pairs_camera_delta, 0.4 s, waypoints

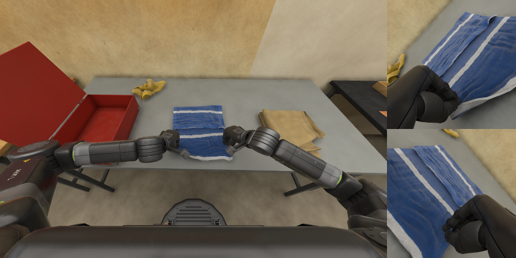R 158 68 610, -3 55 83, -39 -78 50, 0, tips 14 44 123, 22 54 127, 3 52 126, -13 53 122, -28 54 110. L -83 83 600, 2 55 84, -26 81 -52, 0, tips 13 -46 123, 22 -48 125, 4 -50 126, -12 -49 122, -28 -50 110. Base. Head 0 52. Camera 600, 0 -60 -80

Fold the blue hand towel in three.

R: position x=+0 y=+24 z=-15 rotation rx=-0.9 ry=+1.8 rz=+2.0 grip=+49 thumb thumb_x=+0 thumb_y=-29 thumb_z=+1 index index_x=+0 index_y=+26 index_z=-1 middle middle_x=+0 middle_y=+27 middle_z=+0 ring ring_x=+0 ring_y=+25 ring_z=+0 little little_x=+0 little_y=+23 little_z=+0 | L: position x=+1 y=+17 z=-12 rotation rx=+0.5 ry=-0.1 rz=+0.1 grip=+48 thumb thumb_x=+2 thumb_y=+31 thumb_z=+1 index index_x=-1 index_y=-29 index_z=+0 middle middle_x=-1 middle_y=-28 middle_z=-2 ring ring_x=+0 ring_y=-24 ring_z=+0 little little_x=+1 little_y=-30 little_z=+0 | base forward=+0 left=+0 turn_left=+0.0 | head pan=+0.0 tilt=-0.1
